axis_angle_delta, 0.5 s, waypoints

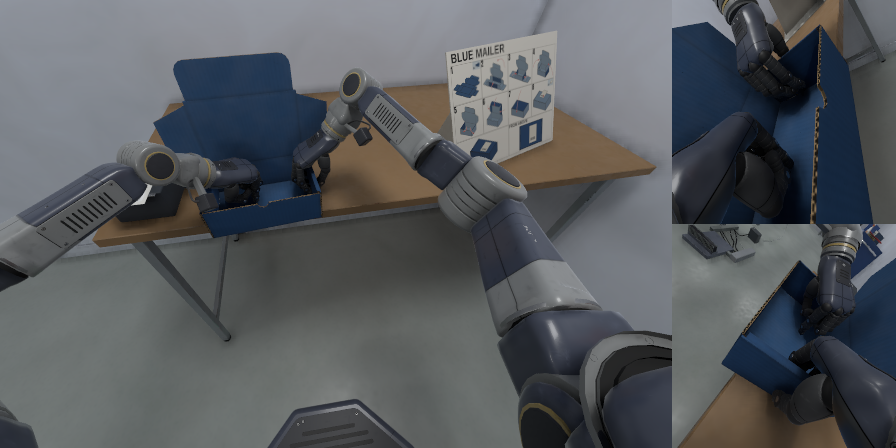R 611 -29 827, 1 0 -100, -12 99 0, 4, tips 16 39 123, 22 58 124, 5 58 123, -13 59 121, -28 59 109. L 602 118 815, 23 -8 -97, -55 81 -20, 0, tips 21 -44 81, 17 -50 125, 6 -44 74, -10 -40 66, -22 -38 60. Base. Head -8 48. Camera 110 -12 1241, 67 -10 -74, -14 -99 0

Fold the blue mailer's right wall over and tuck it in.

right position: -0.1 0.3 1.0; rotation: 0.80 0.53 0.28 0.3; gripper: 0.0; thumb: 0.2 2.2 -0.9; index: -0.2 -1.5 -0.6; middle: 0.0 -0.8 -0.3; ring: 0.0 -0.2 -0.1; little: 0.0 -0.1 0.0
left position: -0.3 0.2 -1.4; rotation: 0.60 0.79 -0.14 1.6; thumb: 0.0 0.0 0.0; index: 0.0 -0.1 0.0; middle: 0.0 0.0 0.0; ring: 0.0 0.0 0.0; little: 0.0 0.0 0.0
base: 0.0 0.0 0.0
head: 0.1 0.0
